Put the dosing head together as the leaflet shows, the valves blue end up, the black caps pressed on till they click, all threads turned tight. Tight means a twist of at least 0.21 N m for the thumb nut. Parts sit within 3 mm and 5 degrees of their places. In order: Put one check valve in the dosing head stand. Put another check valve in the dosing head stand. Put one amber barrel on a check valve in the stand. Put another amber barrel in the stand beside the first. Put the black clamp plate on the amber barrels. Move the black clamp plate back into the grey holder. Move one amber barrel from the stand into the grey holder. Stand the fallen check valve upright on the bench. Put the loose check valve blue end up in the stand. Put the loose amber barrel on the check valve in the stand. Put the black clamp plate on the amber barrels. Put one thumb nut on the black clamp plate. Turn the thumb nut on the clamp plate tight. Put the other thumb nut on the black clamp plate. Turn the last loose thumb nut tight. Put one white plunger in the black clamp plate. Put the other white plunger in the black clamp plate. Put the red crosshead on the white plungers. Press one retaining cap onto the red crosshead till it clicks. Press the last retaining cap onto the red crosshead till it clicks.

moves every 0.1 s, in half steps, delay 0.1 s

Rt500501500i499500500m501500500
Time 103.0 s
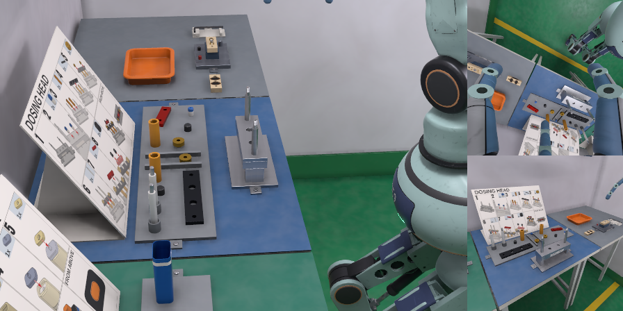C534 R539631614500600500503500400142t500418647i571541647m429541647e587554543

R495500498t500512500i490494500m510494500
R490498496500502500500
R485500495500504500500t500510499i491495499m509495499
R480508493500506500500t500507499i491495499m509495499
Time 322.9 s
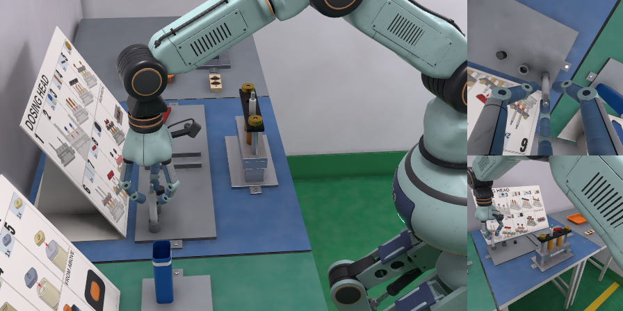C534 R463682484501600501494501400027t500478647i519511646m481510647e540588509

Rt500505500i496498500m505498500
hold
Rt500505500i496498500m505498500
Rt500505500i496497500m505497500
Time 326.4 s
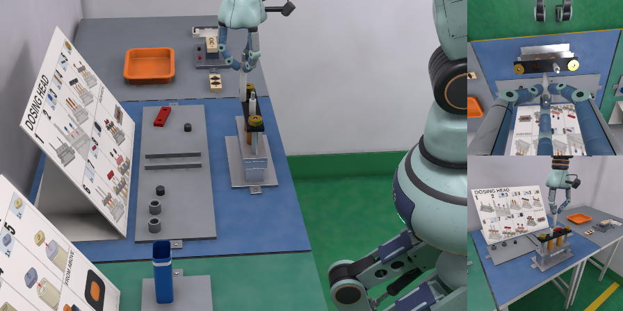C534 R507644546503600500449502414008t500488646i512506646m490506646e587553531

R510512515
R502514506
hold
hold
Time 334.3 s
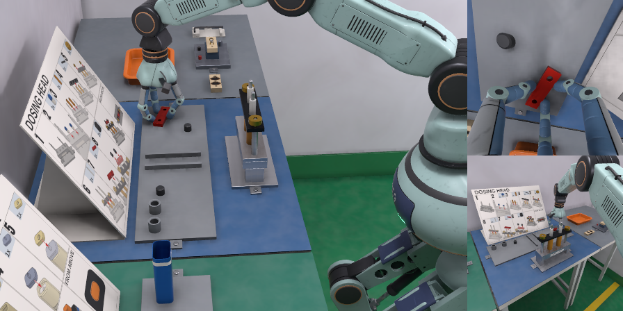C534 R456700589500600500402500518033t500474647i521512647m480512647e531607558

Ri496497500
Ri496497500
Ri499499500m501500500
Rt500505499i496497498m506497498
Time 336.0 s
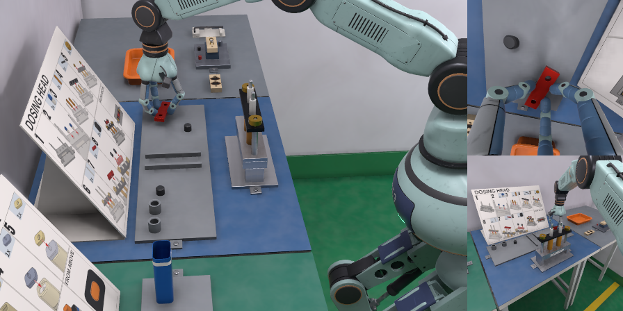C534 R457695588500600500402500518025t500474647i514509646m484510645e533604557

R535442469501494497500
R548434459501494497500
R556432451499494498500
R560432450499492498500
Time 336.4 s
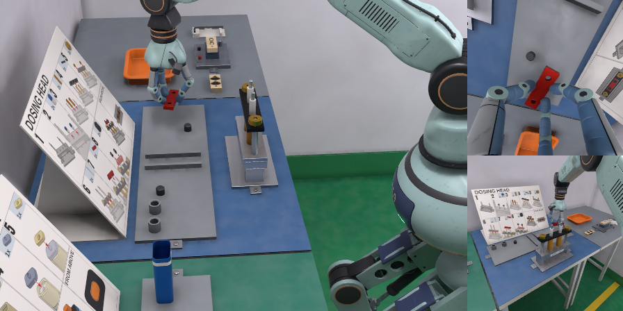C534 R464683582501600501401501513025t500474647i514509645m484510645e540589552

R561434447499492498500
R563438447499494498500t500508497i500495499m499496500
R564440444499492498500
R564442446498492496500
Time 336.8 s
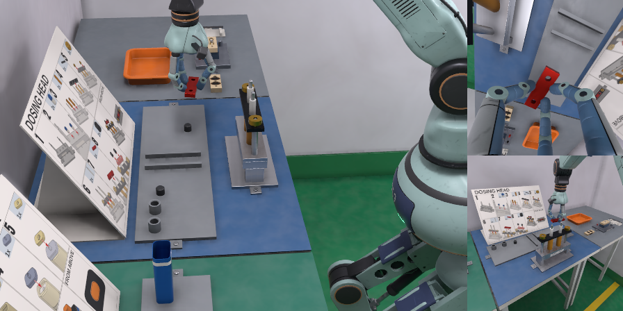C534 R477669570501600501400501508025t500474647i514509645m484510645e554572544

R565442443498492496500
R569444442499492498500
R569450442499492498500
R569454442498494496500
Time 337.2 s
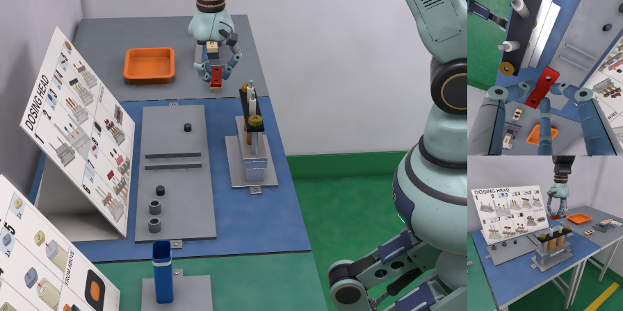C534 R492656558501600501400501502025t500474647i514509646m484510646e569561537

R561466447498494496500
R552476453499494498500
R538494467
R524510479499498498500
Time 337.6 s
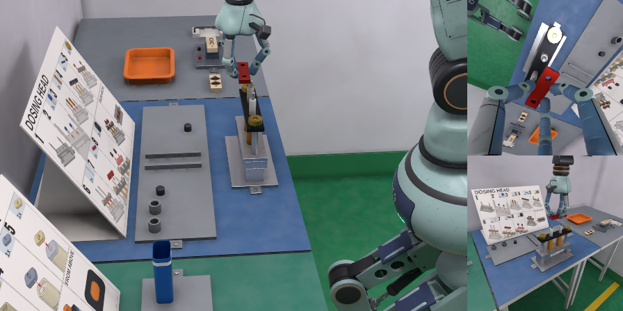C534 R505648547502600501400502497025t500474647i514509646m484510646e584554532

R510516492
R501514497
R500508500
hold
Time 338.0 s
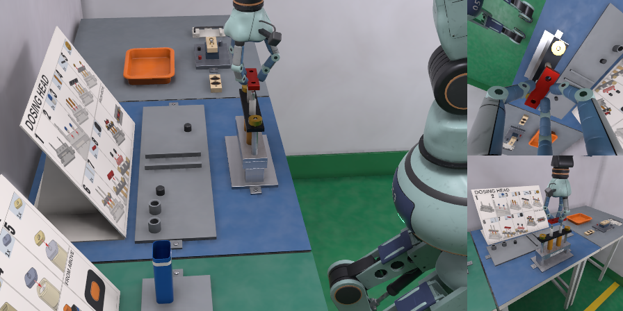C534 R509651544502600501400502496025t500474647i514509646m484510646e586553531

hold
R499504498501498497500
R499506498505496496500
R499506498
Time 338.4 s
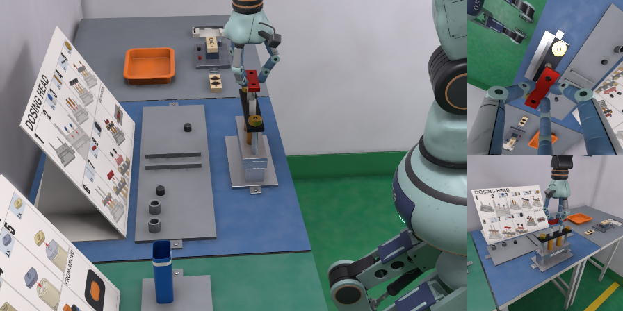C534 R509652544504600502400504495025t500474647i514509646m484510646e586554531

R499506498
R500506500
R500506500
R500508500
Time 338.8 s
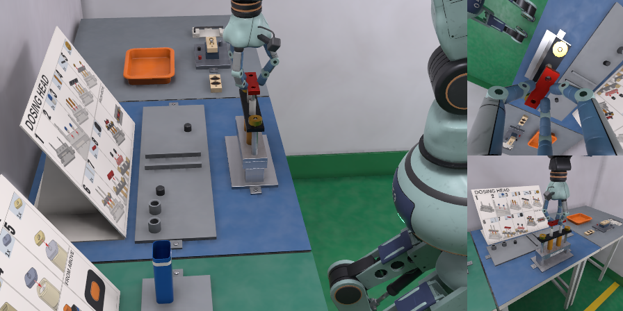C534 R509653544504600503400504494025t500474647i514509646m484510646e585554531

R500510500
R500514500
R500518500
R500516500
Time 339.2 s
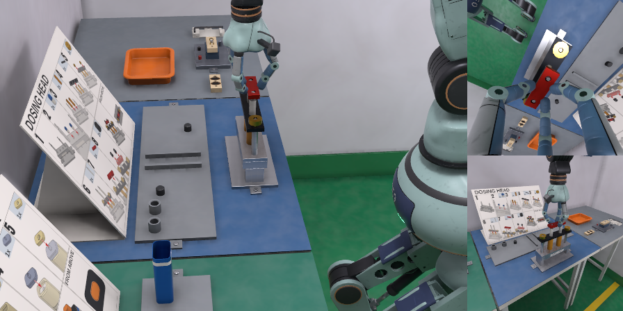C534 R509656543504600503400504494025t500474647i514509646m484510646e584554531

R500510500
hold
hold
hold
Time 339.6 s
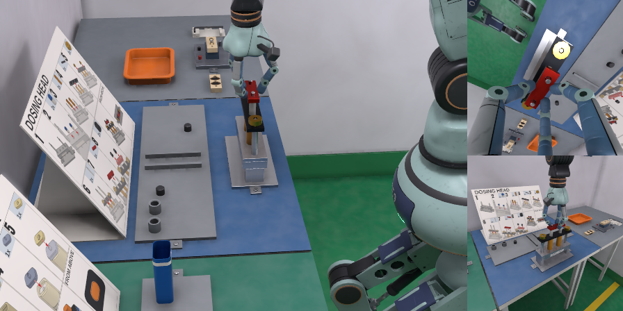C534 R509658543504600503400504494025t500474647i514509645m484510646e583555531

Rt500504499i500497500m500498500
Rt500501500i499500500m501500500
Rt500498500i502501500m498501500
R500502500t500496500i504502500m496502500
Rt500493499i512506500m490505500
Ri512505500
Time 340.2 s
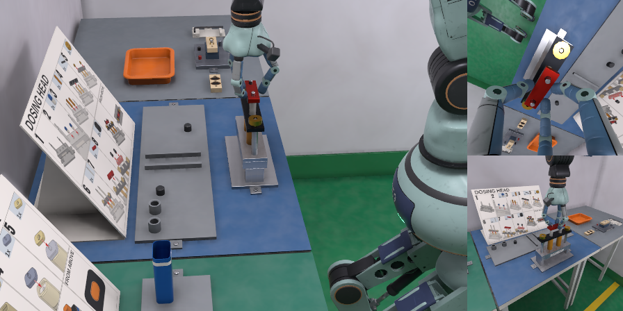C534 R509658543504600503400504494031t500470647i516511646m481511646e583555531

Rt500500499i508504501
hold
hold
Ri501500500
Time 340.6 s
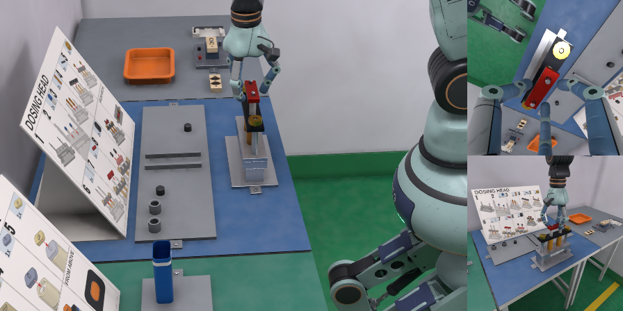C534 R509658543504600503400504494045t500468646i526516647m474516646e582555531

Rm499500501
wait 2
R500476500t500504501i496497500m505497500
R497452503
R479450522t500504500i496498500m505497499
R455468542498498501500t500505500i496498500m504498500
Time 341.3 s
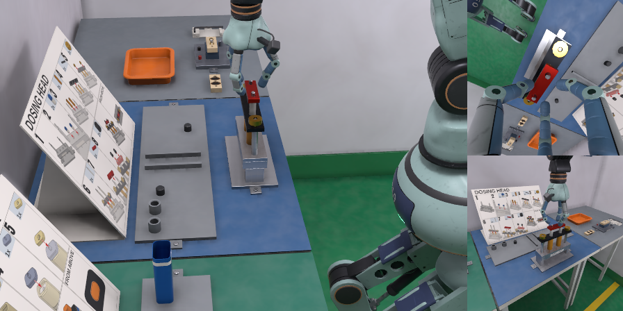C534 R508653544504600503400504494040t500471647i524514647m476514647e584554531

R436506556t500504499i496498499m504497499
R432542560498498501500t500503500i498499500m501499500
R433562559499498503500t500503499i496498499m504498499
R437572558t500499500i501500500m500501500
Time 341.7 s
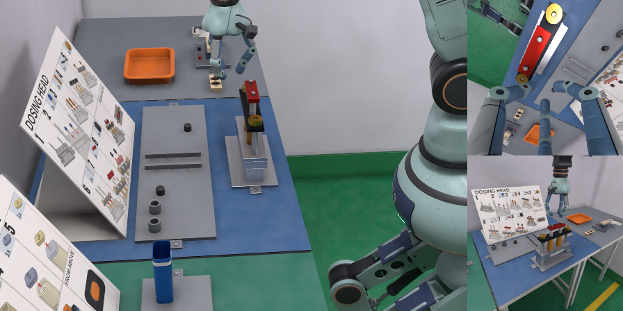C534 R496653555504600502400504493030t500476646i520512646m480511646e573559535

R441578552501498502500t500500501i500500501m499501500
R444584549500496504500t500500501
R448590547t500501500
R456588541
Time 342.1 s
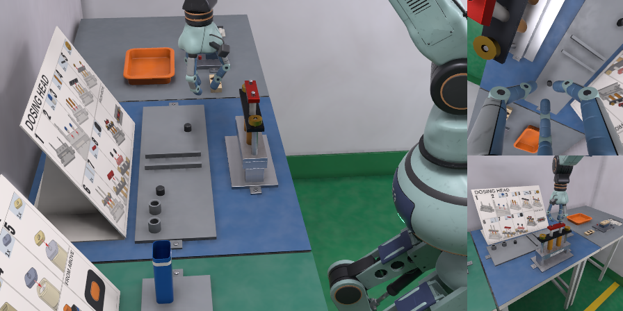C534 R483670567503600501400503491030t500477647i520511647m480512646e556570542

R467584531499498503500
R476574521
R487556512
R495538504
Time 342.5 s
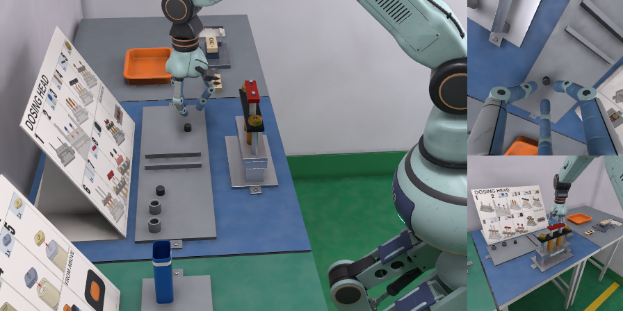C534 R475688574502600500401502490030t500477647i520511647m480512646e545582548

R498518501
R500506500501498502500
hold
hold
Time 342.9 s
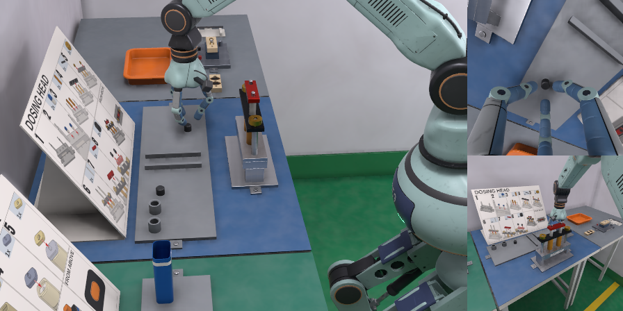C534 R474693575501600500401501489030t500477647i520511647m480512646e543584549

R499510498
R499522498500502500500
R499524498
R500520500
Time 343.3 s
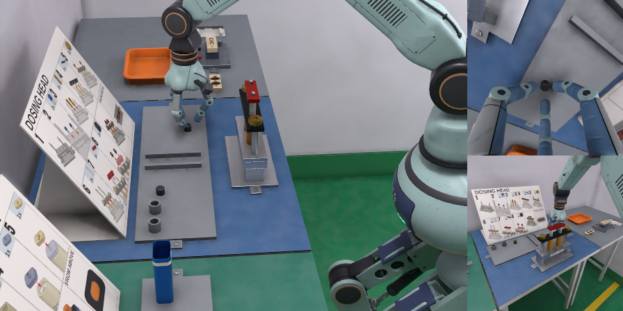C534 R474695574501600500401501489030t500477647i520511647m480512646e542585549

R500516500
R500512500
R500506500
hold
